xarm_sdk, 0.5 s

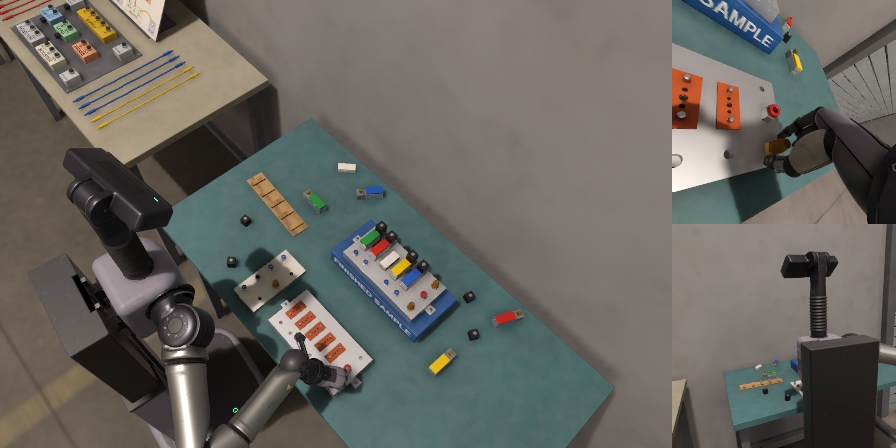R 316 -397 897, 0 0 -100, 77 -64 0, 16, tips 12 20 105, 13 59 106, 6 37 56, -9 35 50. Base. Camera 65 -663 2323, 33 39 -86, 81 -59 4
arm.set_servo_cartesian([316.2, -396.6, 897.5, 180.0, -0.1, 50.0])
arm.set_gripper_position(164)
arm.move_thumb(12.2, 20.0, 104.7)
arm.move_index(12.9, 58.9, 105.9)
arm.move_middle(5.7, 37.4, 56.3)
arm.move_ring(-8.7, 35.3, 50.2)
base.move(0.0, 0.0, 0.0)

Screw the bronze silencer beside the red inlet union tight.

arm.set_servo_cartesian([316.6, -396.3, 895.0, 180.2, -0.2, 51.3])
arm.set_gripper_position(161)
arm.move_thumb(12.4, 18.9, 104.7)
arm.move_index(12.9, 58.3, 104.9)
arm.move_middle(5.0, 36.3, 62.7)
arm.move_ring(-8.7, 34.1, 55.2)
base.move(-0.2, 0.0, 0.0)
